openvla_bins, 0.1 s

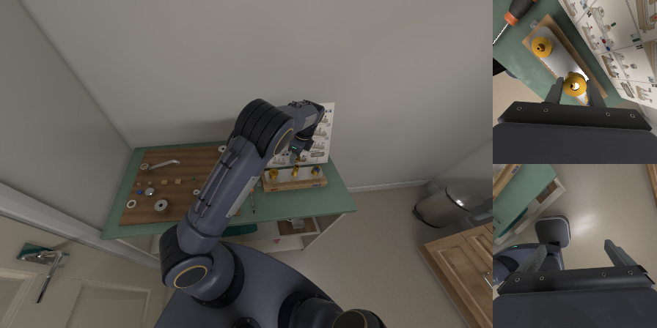R 470 106 294, 0 62 78, 90 34 -27, 110. L 209 -29 750, 0 62 79, 59 -63 50, 42. Base. Head 25 52. Camera 1584, 0 -62 -78

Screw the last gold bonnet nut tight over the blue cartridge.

128 128 128 128 128 128 255 145 127 124 128 113 107 74 128 128 128 128 128
